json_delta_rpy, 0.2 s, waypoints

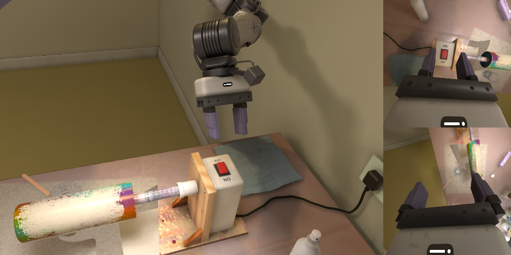R 496 -145 470, 13 56 -82, 99 -7 10, 94. L 692 230 285, 59 -1 -81, -1 -100 0, 45. Camera 1103 3 674, -72 27 -64, 30 95 6

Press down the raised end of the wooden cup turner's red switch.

{"right": {"position": {"x": -0.1, "y": 0.0, "z": -0.3}}, "left": {"position": {"x": -10.3, "y": 0.0, "z": 19.0}, "grip": 0.91}}
